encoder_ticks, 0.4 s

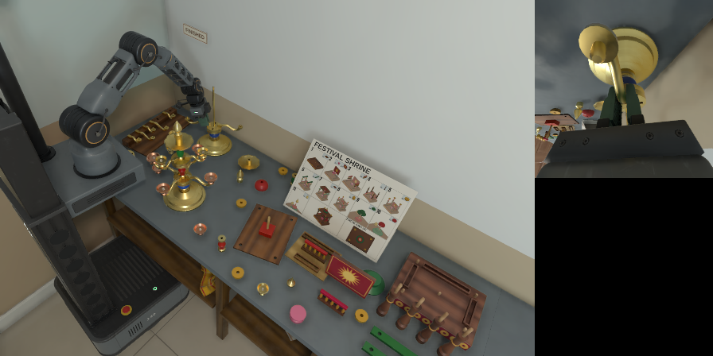R joints -10 50 92 -27 33 85, 584 42 890, 18 -22 -96, 80 61 1, 11. Torso joints 575. Base. Camera -258 -1023 1879, 56 44 -70, 68 -73 9
1938,2615,3097,1738,2420,3013,11,575,0,0,2048

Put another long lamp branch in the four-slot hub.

1955,2588,3153,1743,2352,2855,8,575,0,0,2048
